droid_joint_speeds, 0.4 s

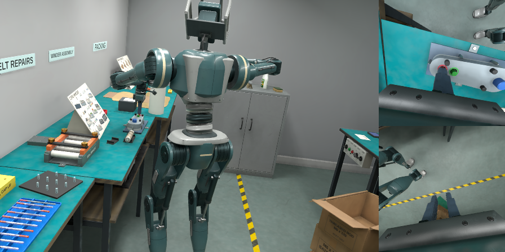R joints 114 76 -112 129 -85 87 -8, 336 -300 246, 1 0 -100, 87 -50 1, 22. L joints 66 20 -76 67 -113 84 -72, 550 123 76, 2 0 -100, -89 45 -2, 0. Torso joints 457. Base. Camera -1367 730 644, 85 -43 -30, -42 -90 12

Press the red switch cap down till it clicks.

[0.00, 0.01, 0.00, 0.01, 0.00, 0.00, 0.00, 0.80, 0.03, 0.03, 0.01, 0.08, 0.01, 0.04, 0.04, 1.00, -0.001, 0.000, 0.000, 0.000]
